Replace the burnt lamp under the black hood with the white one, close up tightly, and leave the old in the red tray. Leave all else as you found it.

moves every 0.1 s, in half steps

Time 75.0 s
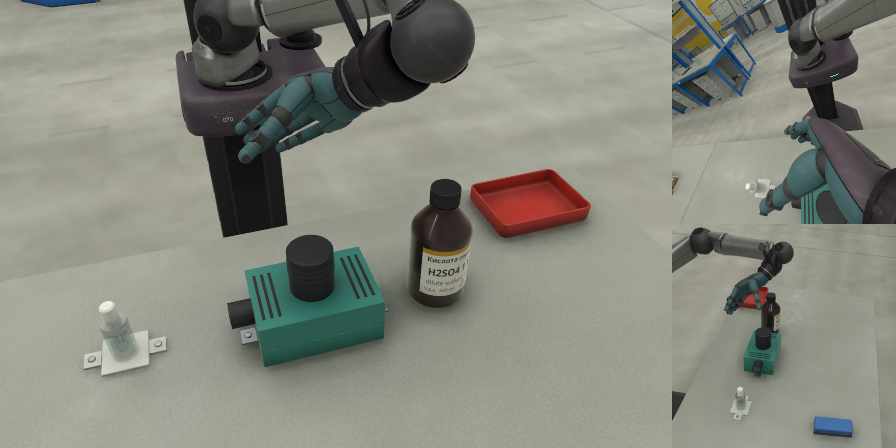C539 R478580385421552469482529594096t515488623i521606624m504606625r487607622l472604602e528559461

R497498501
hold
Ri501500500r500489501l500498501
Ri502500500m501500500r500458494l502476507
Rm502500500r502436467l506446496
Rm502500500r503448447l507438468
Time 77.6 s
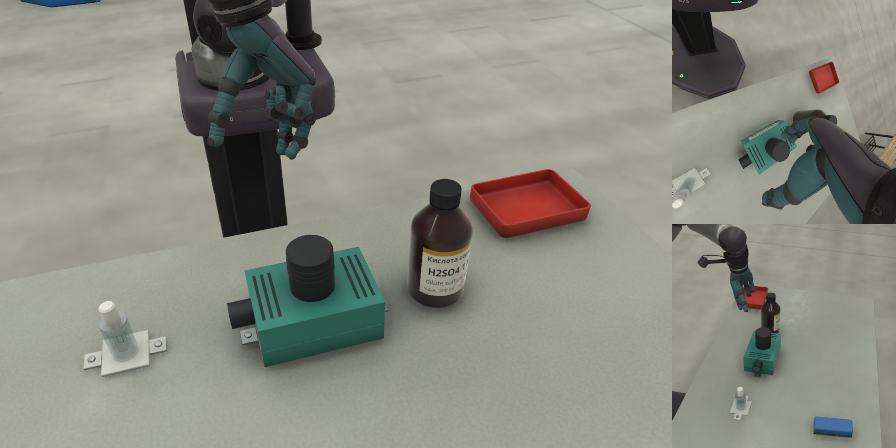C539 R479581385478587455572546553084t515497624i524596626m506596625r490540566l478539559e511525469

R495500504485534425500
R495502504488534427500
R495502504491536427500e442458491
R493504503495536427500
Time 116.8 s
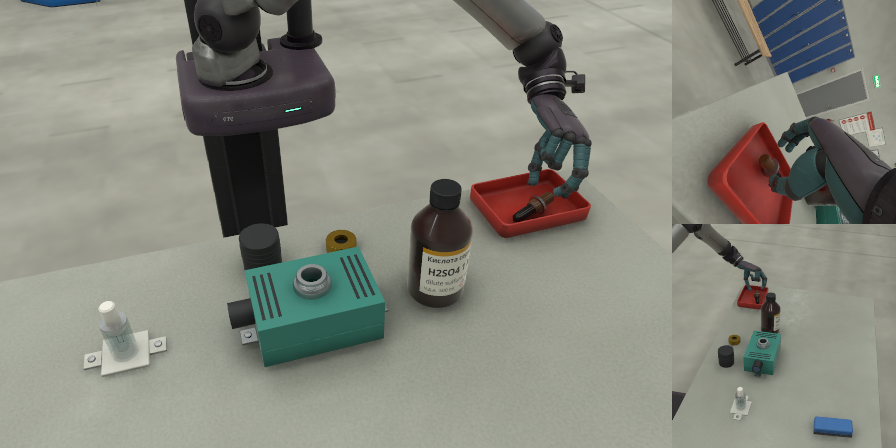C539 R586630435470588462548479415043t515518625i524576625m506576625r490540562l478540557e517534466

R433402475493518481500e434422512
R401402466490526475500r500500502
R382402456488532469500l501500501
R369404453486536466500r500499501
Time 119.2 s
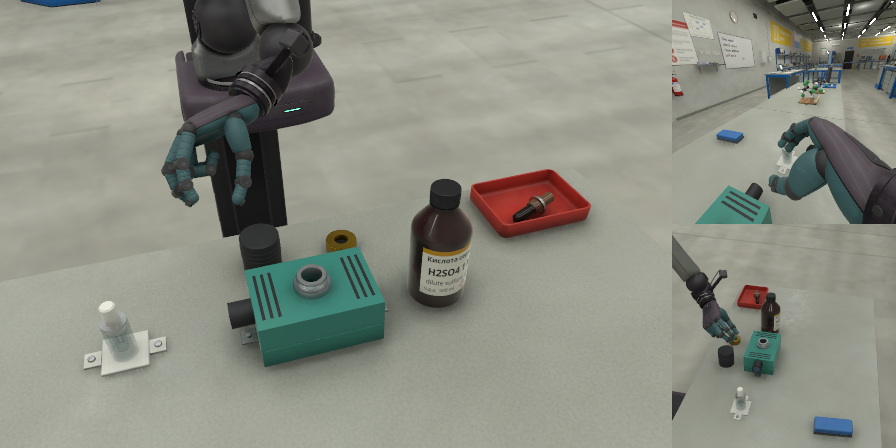C539 R464600386507570429411472464043t514518625i524575625m506576625r490540566l479539559e462500473

R361576451483540462500
R369572453485538463500
R380566459486534466500
R404552469488528474500
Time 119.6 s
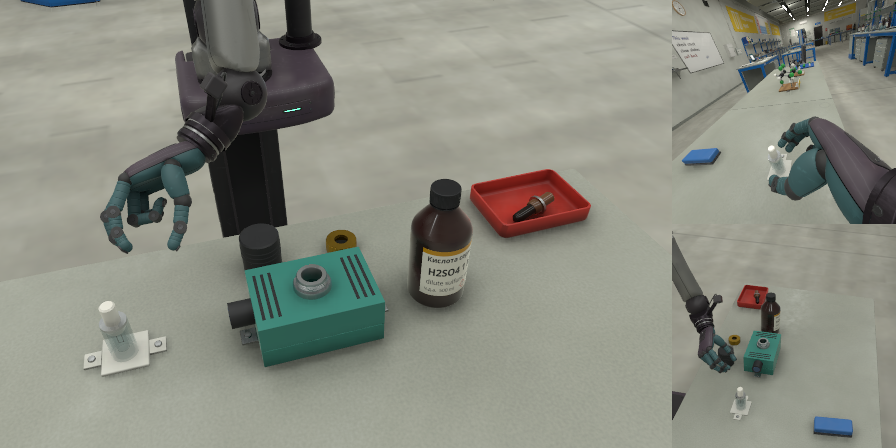C539 R441613377504561421401492488043t514518625i524575625m506576625r490540566l479539559e461506458

R431538479493520481500
R458522488496512488500
R475512494
hold
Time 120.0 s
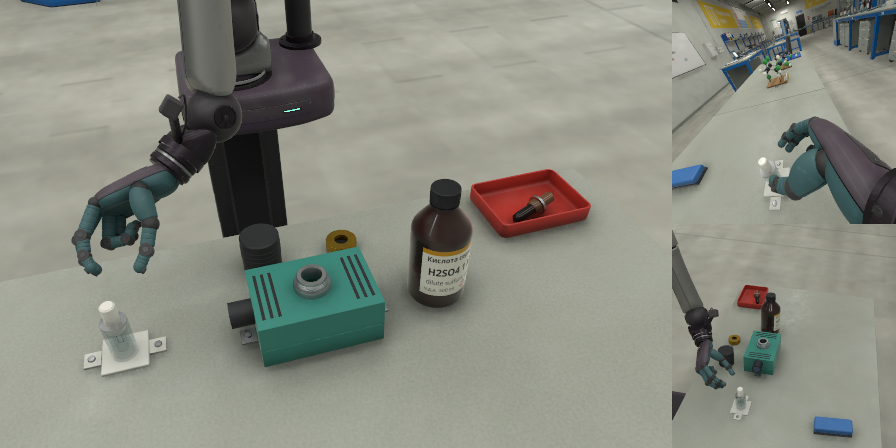C539 R432617374503558419400500497043t514518625i524575625m506576625r490540566l479539559e459509451

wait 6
R500500500
hold
hold
hold
hold
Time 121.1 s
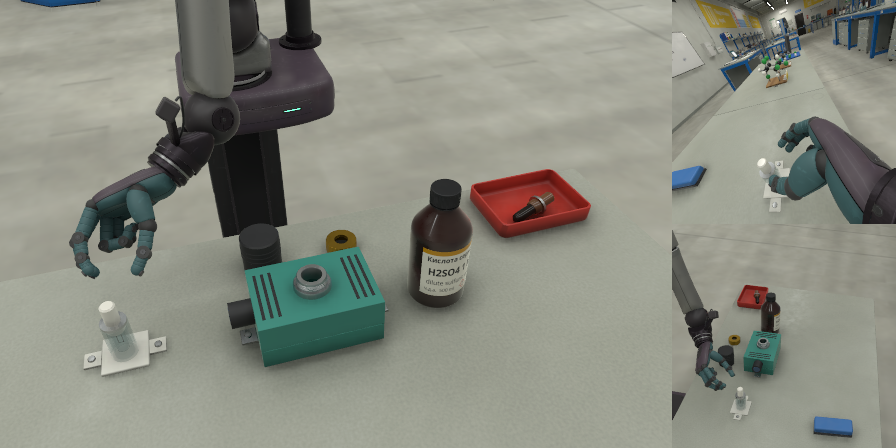C539 R432618374503558419400500497043t514518625i524575625m506576625r490540566l479539559e459509451

R500508488t501506500i500495500m500496500
R501516475
R501524463t500506500i500495500m500496500
R502526459t500505500i500495500m500496500
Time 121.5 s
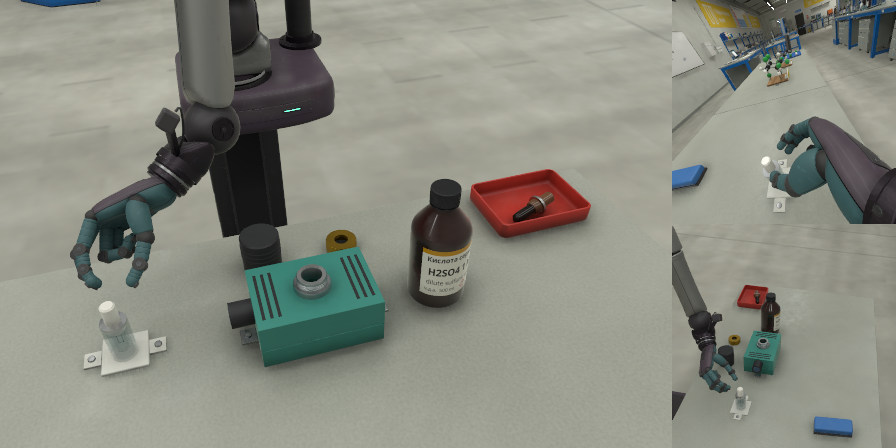C539 R432620370503558419400500497032t515524625i524570625m506572625r490540566l479539559e459511448

R501526461t500505500i500495500m500496500
R500524462t500505500i500495500m500496500
R499520471t500505500i500495500m500496500
R499516478t500505500i500495500m500496500
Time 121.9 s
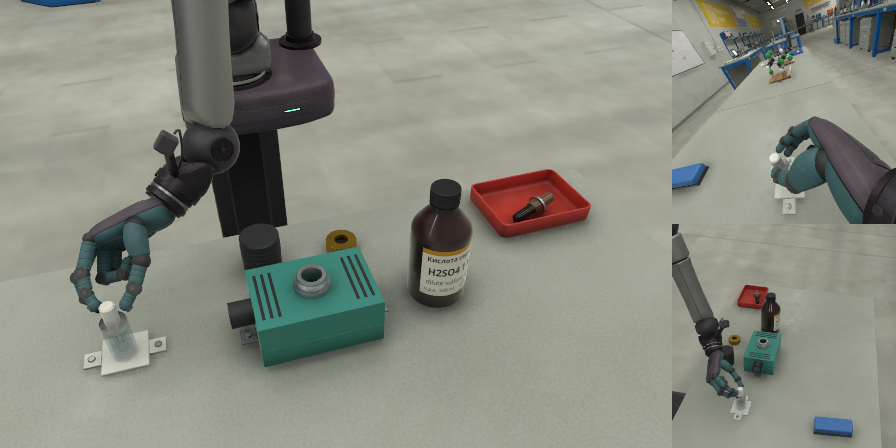C539 R432624364503558419400500497021t515530625i524564625m506567625r490540566l479539559e460515442

Rt500505500i500495500m500496500
Rt500505500i500495500m500496500
Rt500500499i500500499m500496500
Rt500507498i499497499m500498499
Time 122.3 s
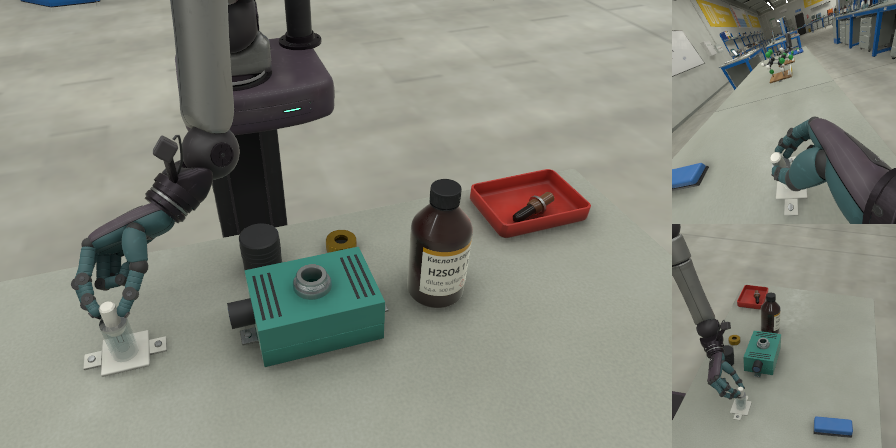C539 R432625363502558419400500497017t515531625i524562625m506564626r490540566l479539559e460517441

Rt501514496i499494498m500495498r500500497l500500498
Rt502519494i499491498m500493497
Ri499491497m499492496r500500497l501500497
Ri498490497m499491496r500500497
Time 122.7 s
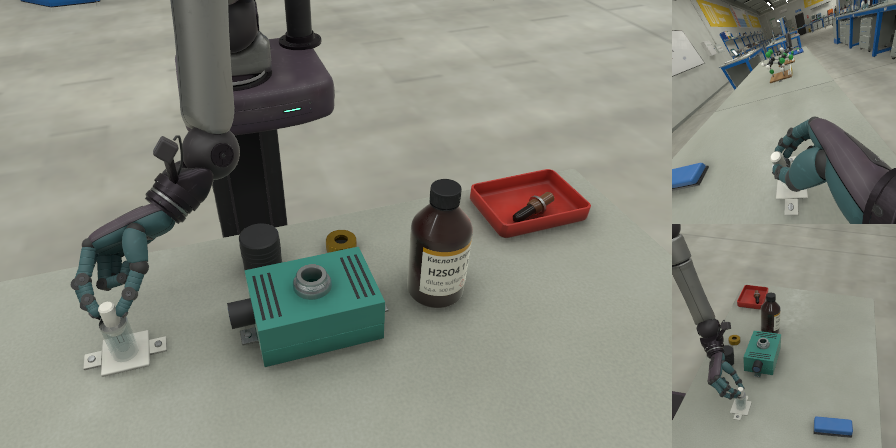C539 R432625363502558419400500497015t515533624i524562626m507565625r490540563l479539557e460517441

Rm499490496r500500497l501501498
Rr500500497l500500498
hold
Rr500500497l500500498
R500498500
R500486500
R500470500t501516495r500501498l500501498
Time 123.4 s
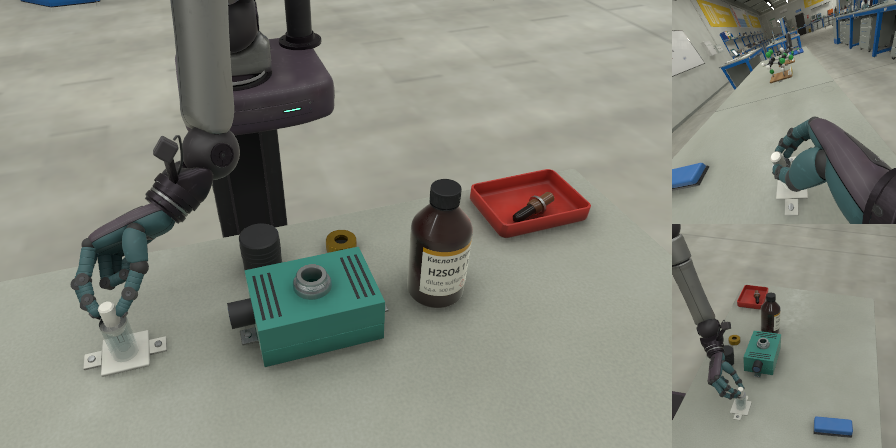C539 R432625363502558419400500497015t515533624i523562626m506565625r490540558l479540553e460516441

R500442500i499489496m500493498
R499420502t503516495i498488496m500497499
R507400504i498488496r499501499l500501499
R519392507500496500500
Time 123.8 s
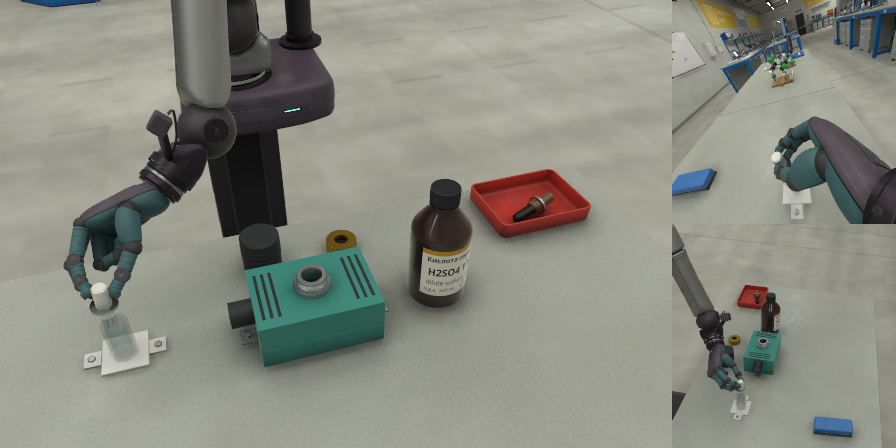C539 R433615363502558419400500497012t513535624i524562626m506561624r490541557l478541551e460510449

R556406516500488500500
R591428523502478501500t505516495r500502500
R625452529502470501500
R642464533502466501500
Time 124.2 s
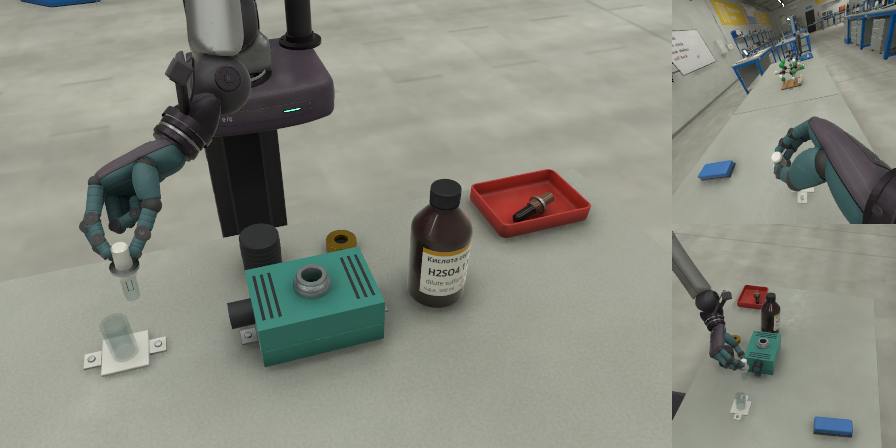C539 R444602365510559420401500488012t514535624i524562626m506561624r490543556l478542551e460503463

R648472534502464501500
R652474534503464499500
R652476534503464499500
R651476533503464499500
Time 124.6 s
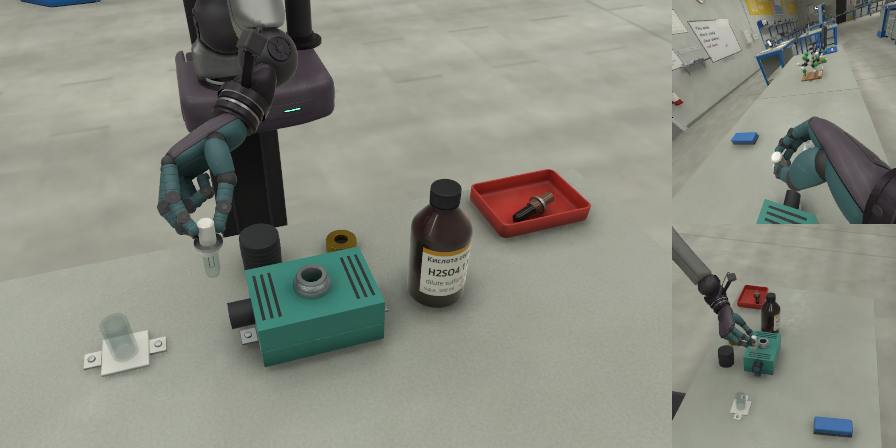C539 R468598370524560424405500470012t514535624i524562626m506561624r490543556l478542551e462501470

R642486533503466502500
R626498528502470501500
R591516520502478501500
R554530514501486498500
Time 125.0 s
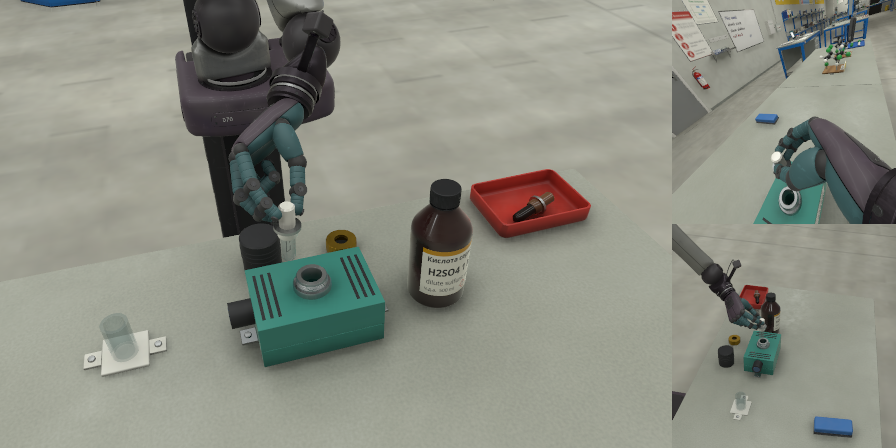C539 R489597375536561429411500455012t514535624i524562626m506561624r490543556l478542551e464500472

R524526507
hold
R501506503500498500500t506516494i498487495m500497499
hold
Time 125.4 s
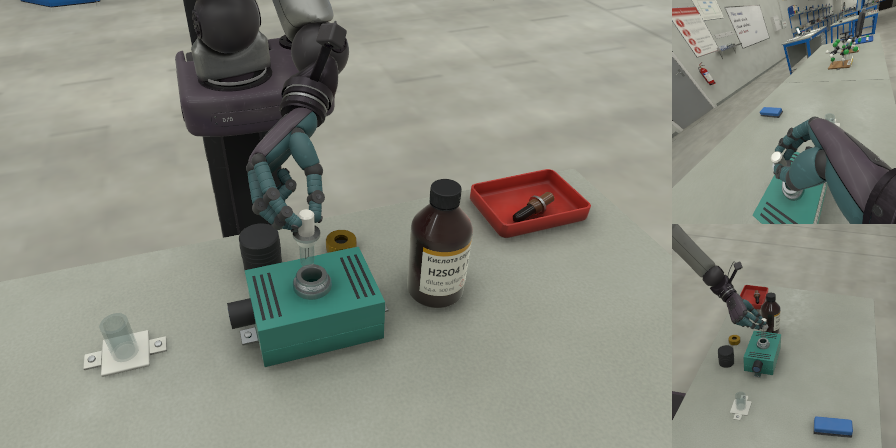C539 R493600376538561431412500452012t514535624i524562626m506561624r490543556l478542551e465501469

hold
hold
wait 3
R495498501
hold
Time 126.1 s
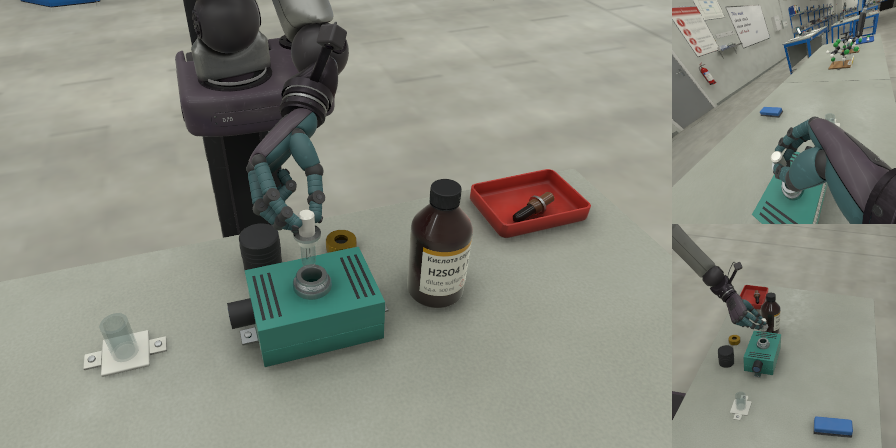C539 R493601376538562431413500452012t515535624i524562626m506561624r490543556l478542551e466502469

hold
hold
hold
R499510502
R499524502
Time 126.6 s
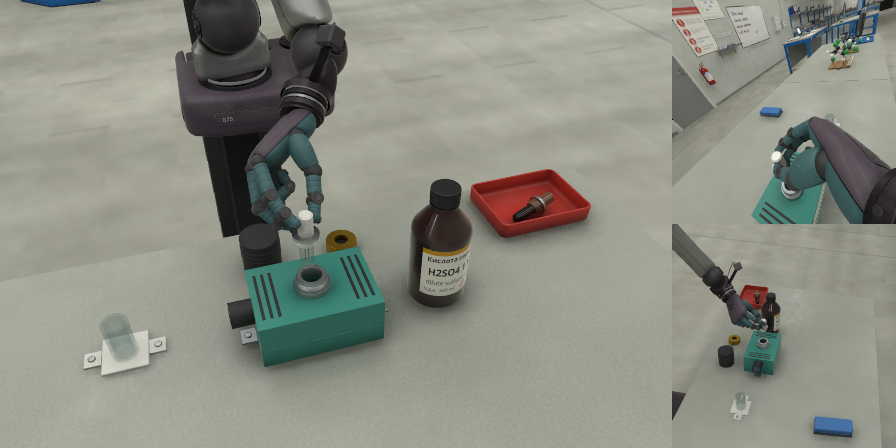C539 R492601376538561431412500452012t515535624i524562626m506561624r490543556l478542551e465502469

R498540503
R498550503t506515495i498486495m500498500
R498556503
R498558503
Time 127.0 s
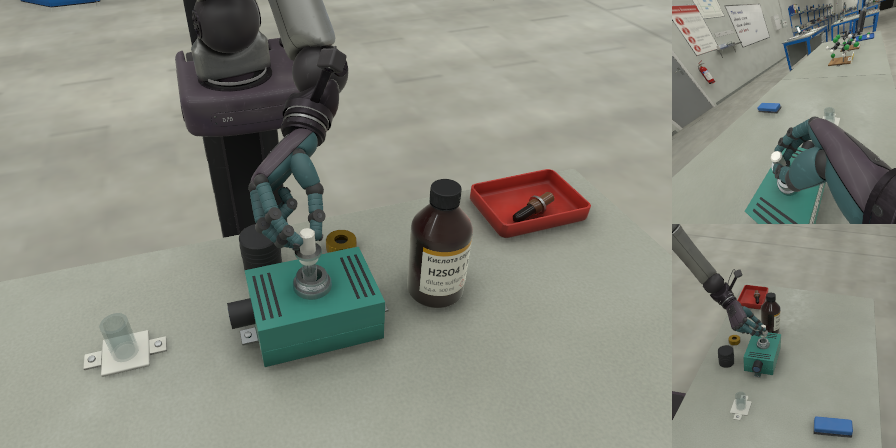C539 R493609376538562431412500452012t515534624i525562626m506561625r490543556l478542551e468504464

R497552501
R497542501
R497532501
R496526502
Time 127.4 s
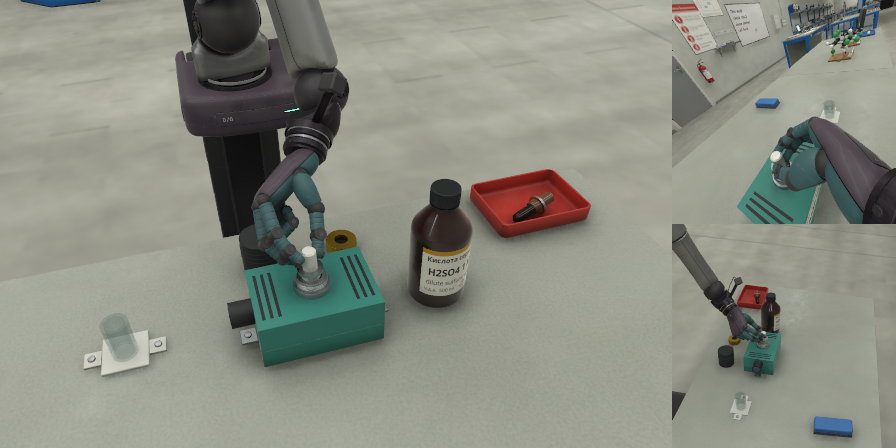C539 R493616376538561431413500452012t516534624i525562626m506560624r490543556l478542551e472508457

hold
hold
R497502501t504516495m500501500
hold
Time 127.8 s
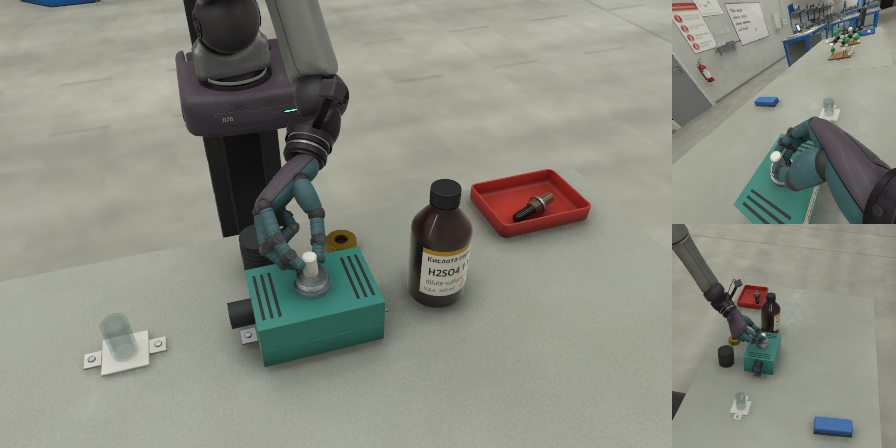C539 R493617376538561431413500452012t516534624i525562626m506560624r490543556l478542551e473509456

hold
Rt502508498i498493498
R497500501500498500500t500500499i499500500m500499500
Rt500498500i500502500m500502500
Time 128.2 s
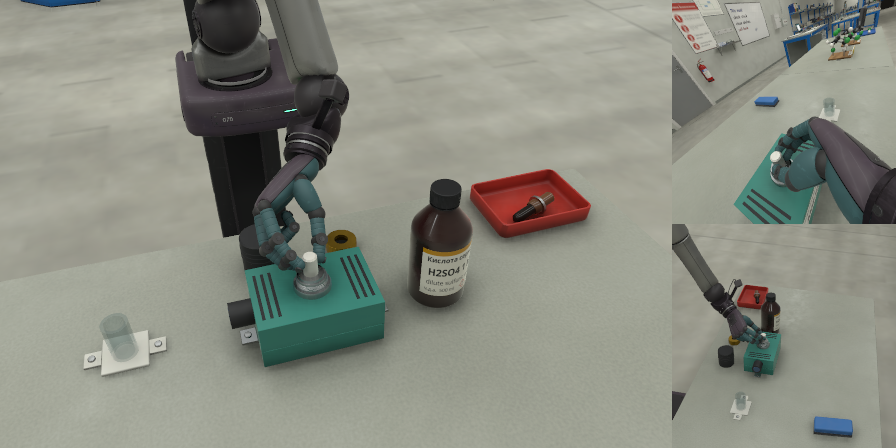C539 R493618376538561431413500451014t516532624i524562626m506560624r490543556l478542551e473509455

Rt500496500i501504500m500505501
R497498501t500490500i500510500m500512501r500499502l500499501
R496492502t500475500i500521500m500527501r500500504l501497503
R495482509t499472500i499525500m499538499r500499504l500499504
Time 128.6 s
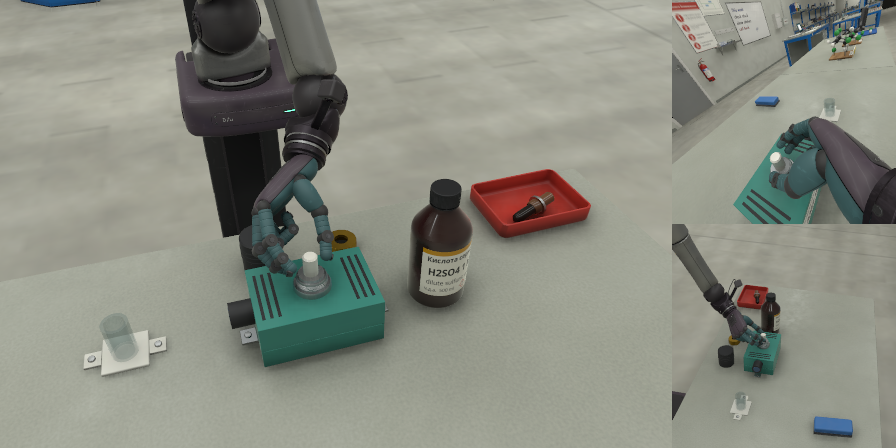C539 R492617376539562431413500451047t516516625i525578626m506579625r490543559l478540553e472509456

R492470521502500501500t499480500m500522500r500499503l500499503
R493462542510494511500i499509499m500506500r500497504l500501504
R497464562521486520500r500498505l501499504
R507486572532476531500l501499504
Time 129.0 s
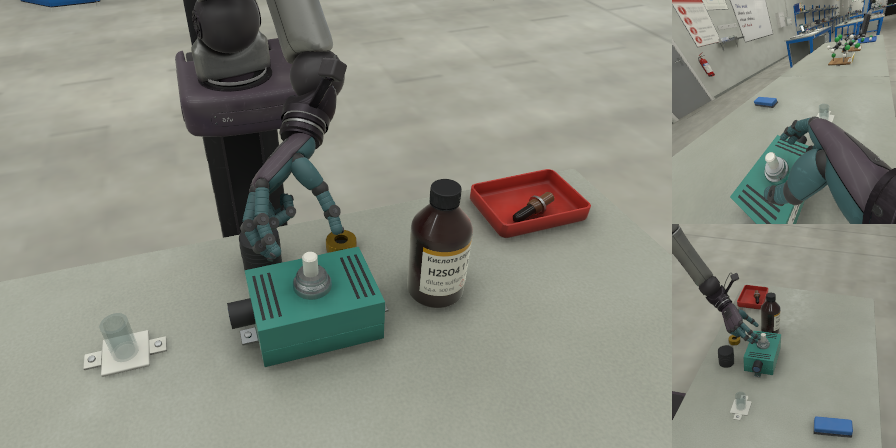C539 R492613383537568437415498448075t515502625i524591625m506592625r490540564l479539558e469505463

R519512577542468539500
R528534578546462544500r500500501
R533546576548460548500
R535550577550460549500
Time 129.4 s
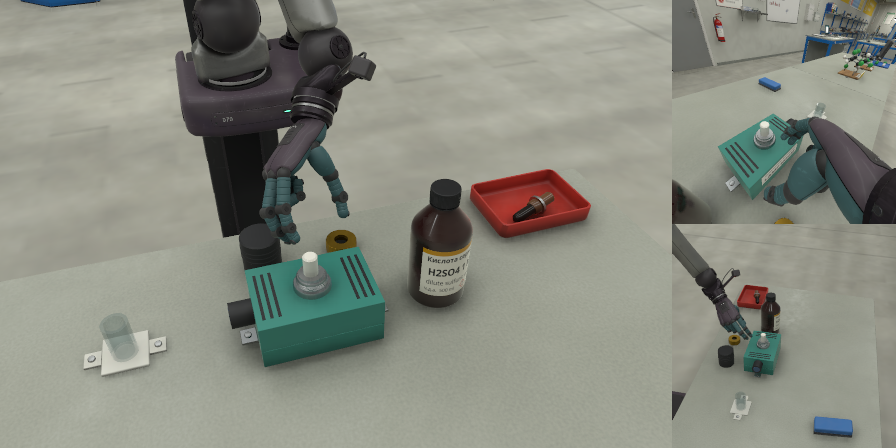C539 R495618395528588462427493432075t515502625i524591625m506592625r490540566l479539559e467502470

R536552576550460549500
R534552575549462546500
R533550569546464544500
R527542559538470537500
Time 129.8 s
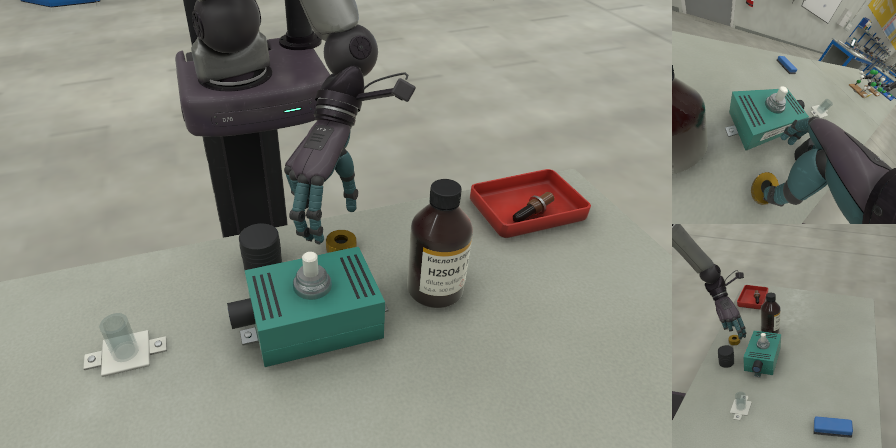C539 R500627407510599489444496418075t515502625i524591625m506592625r490540566l479539559e470503468

R520532545530476528500
R511518528
R505508515509492508500
hold
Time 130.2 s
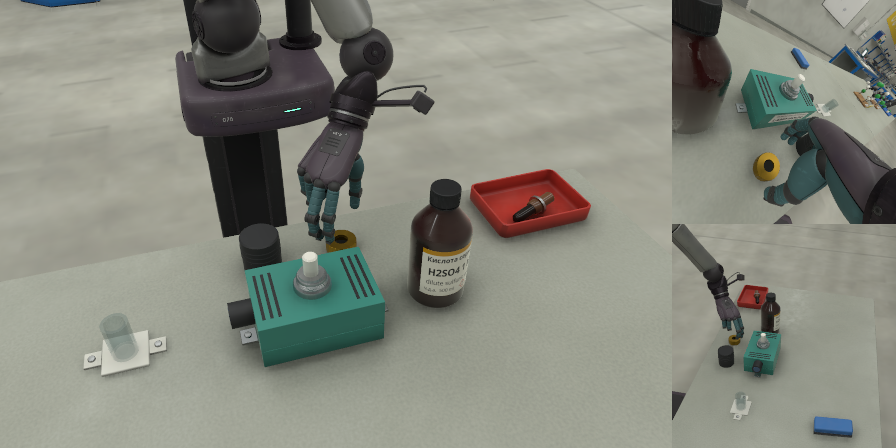C539 R502630412501600499451500413075t515502625i524591625m506592625r490540566l479539559e472505465

hold
hold
hold
R496512502t500504500i500494500m500495500
R496526502
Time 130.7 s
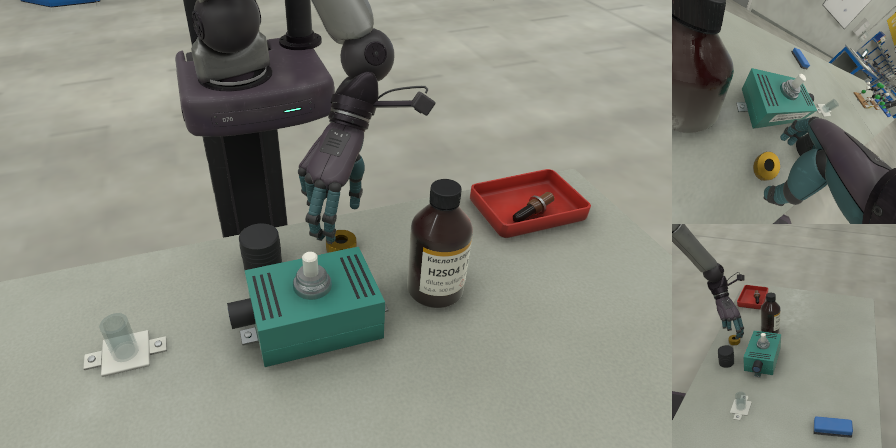C539 R502631412500600500451500413070t515503625i524588625m506589625r490540566l479539559e472505464

R496540502t500504500i500494500m500495500
R497544501t500504500i500494500m500495500
R499544502t500504500i500494500m500495500
R498540503t500504500i500495500m500495500
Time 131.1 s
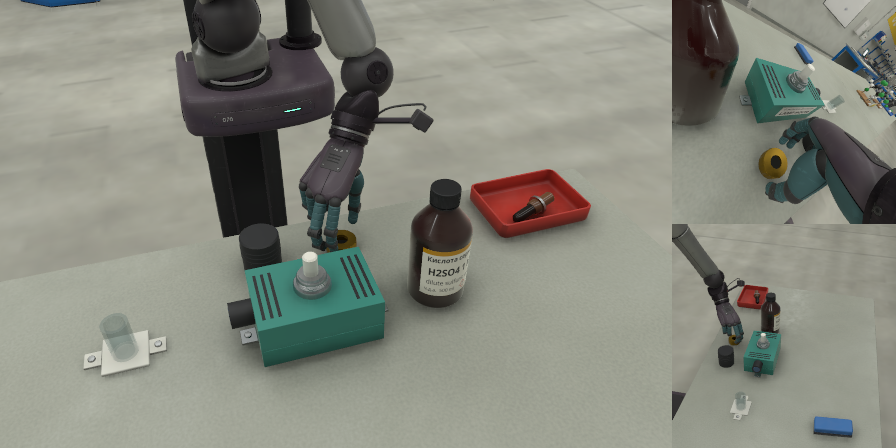C539 R502638412500600500451500413059t515508625i524581625m506583625r490540566l479539559e476508460

R498532503t500504500i500495500m500495500
R497522501t500504500i500495500m500495500
R497514501t500504500i500495500m500495500
Rt500504500i500501500m500495500
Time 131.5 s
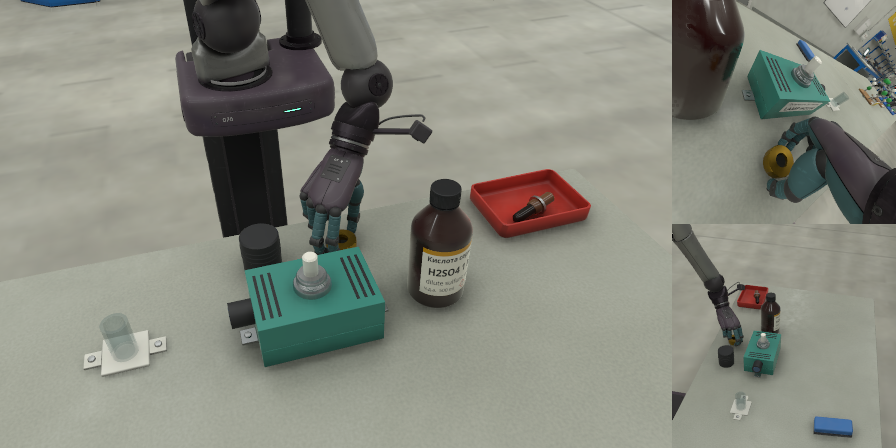C539 R502641412500600500451500413049t515513625i524576625m506577625r490540566l479539559e479510457

Rt500504500i500502500m500495500
Rt500504500i500502500m500495500
Rt500505500m500498500
Rt500501500
Rt500510498i500495499m500495498r500500499l500500499
Rt501520496i499490499m500490497r500500497l500500498
Rt502526494i499488498m500487496l501500497
